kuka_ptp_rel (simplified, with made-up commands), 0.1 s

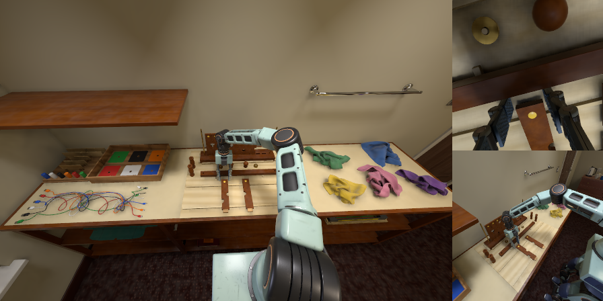R joints 20 86 60 74 114 -72 45, 548 119 37, -22 0 -97, 0 -100 0, 48. Torso joints 455. Base. Camera 1 131 814, 71 -3 -70, -4 -100 0

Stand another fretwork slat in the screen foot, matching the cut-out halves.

GRIP(31.2)
